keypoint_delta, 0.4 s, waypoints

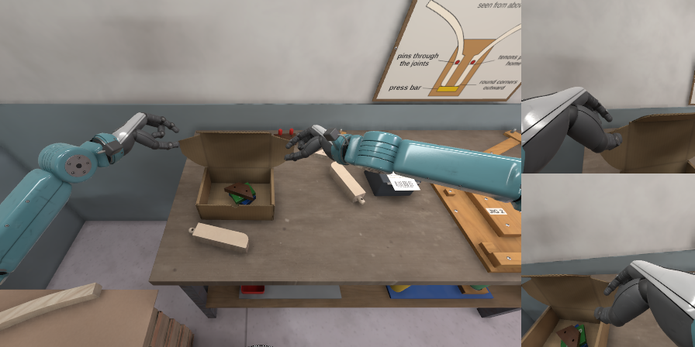R 76 397 438, -77 63 12, 16 0 99, 16, tips 15 25 124, 15 68 125, 7 44 74. L -221 365 456, 72 60 35, 18 34 -93, 16, tips 15 -26 124, 15 -68 125, 6 -44 74. Base. Head 0 48. Camera 1382, 0 74 67, 100 0 0

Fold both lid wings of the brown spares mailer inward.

R532493541492488517494488507t500501500i500500500m500500500 L470512541517488462515507465t500500500i499501500m500500501 B500500500
